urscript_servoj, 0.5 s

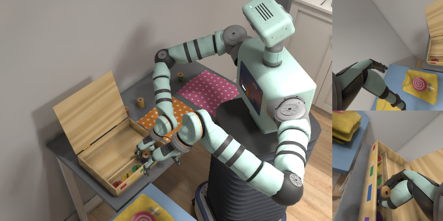R joints 75 32 -91 93 58 -83 123, 506 -44 52, -1 -1 -100, 100 -8 -1, 26, tips 13 18 104, 18 57 105, 3 57 105. L joints 79 77 -43 108 109 -104 80, 515 276 410, 0 0 -100, -100 0 0, 81, tips 13 10 103, 18 -89 104, 3 -90 105. Torso joints 280. Base. Camera 673 897 1332, -18 -66 -72, -96 28 -1
servoj([1.3101, 0.5511, -1.5919, 1.6292, 1.0118, -1.4494, 2.1528]) # right
rq_move(171) # right
set_thumb([0.013, 0.018, 0.104]) # right
set_index([0.018, 0.057, 0.105]) # right
set_middle([0.003, 0.057, 0.105]) # right
servoj([1.3822, 1.3523, -0.7578, 1.8764, 1.9091, -1.8204, 1.4046]) # left
rq_move(0) # left
set_thumb([0.013, 0.010, 0.103]) # left
set_index([0.018, -0.089, 0.104]) # left
set_middle([0.003, -0.090, 0.105]) # left
set_torso([0.280])
set_base([0.000, 0.000, 0.0000])

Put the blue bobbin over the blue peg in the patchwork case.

servoj([1.3101, 0.5532, -1.5900, 1.6323, 1.0110, -1.4511, 2.1542]) # right
rq_move(161) # right
set_thumb([0.013, 0.017, 0.104]) # right
set_index([0.018, 0.059, 0.105]) # right
set_middle([0.003, 0.060, 0.106]) # right
